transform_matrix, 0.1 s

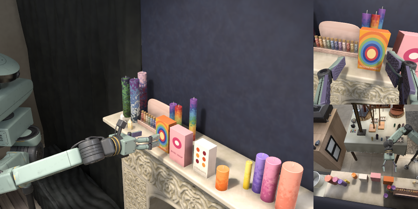R 765 -97 1120, 62 76 -19, 78 -62 10, 84. Camera 912 -1144 1734, -10 90 -42, 99 10 0
matrix: 0.039 0.782 0.623 0.765 0.207 -0.616 0.760 -0.097 0.978 0.100 -0.186 1.120; gripper: 0.084

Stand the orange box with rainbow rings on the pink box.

matrix: 0.089 0.721 0.687 0.773 0.118 -0.693 0.711 -0.102 0.989 0.018 -0.147 1.121
